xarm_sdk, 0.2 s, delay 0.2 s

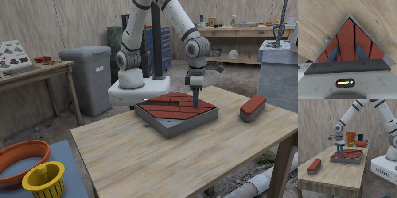R 371 364 70, -4 0 -100, 100 -6 -4, 56. Base. Camera 1146 319 416, -90 -18 -39, -17 98 -7
arm.set_servo_cartesian([371.4, 364.1, 69.9, -177.7, 0.3, 86.5])
arm.set_gripper_position(430)
base.move(0.0, 0.0, 0.0)

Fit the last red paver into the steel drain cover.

arm.set_servo_cartesian([371.4, 363.6, 77.6, -177.6, 0.4, 86.5])
arm.set_gripper_position(509)
